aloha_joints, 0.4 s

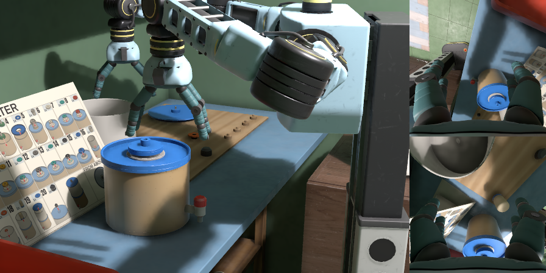R joints 95 45 -87 92 -86 96 32, 510 -209 234, 0 0 -100, -97 -26 0, 112, tips 19 -72 128, 19 71 128, -19 72 128, -19 -71 128. L joints 137 81 -113 132 -69 102 49, 329 284 297, 0 0 -100, 100 -5 0, 112, tips 18 66 131, 19 -66 131, -19 -66 131, -19 66 131. Torso joints 772. Base. Camera 182 1366 640, 7 -95 -31, -100 -8 1
[2.391, 1.410, -1.977, 2.311, -1.199, 1.781, 0.861, 1.00, 0.018, 0.066, 0.131, 0.019, -0.066, 0.131, -0.019, -0.066, 0.131, -0.019, 0.066, 0.131, 1.656, 0.793, -1.516, 1.609, -1.505, 1.680, 0.561, 1.00, 0.019, -0.072, 0.128, 0.019, 0.071, 0.128, -0.019, 0.072, 0.128, -0.019, -0.071, 0.128, 0.772, 0.000, 0.000, 0.000]

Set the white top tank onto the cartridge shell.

[2.390, 1.409, -1.977, 2.310, -1.200, 1.781, 0.861, 1.00, 0.018, 0.066, 0.131, 0.019, -0.067, 0.131, -0.019, -0.066, 0.131, -0.019, 0.066, 0.132, 1.618, 0.762, -1.533, 1.206, -1.562, 1.647, 0.185, 1.00, 0.019, -0.072, 0.127, 0.019, 0.072, 0.128, -0.019, 0.072, 0.128, -0.019, -0.072, 0.128, 0.772, 0.000, 0.000, 0.000]
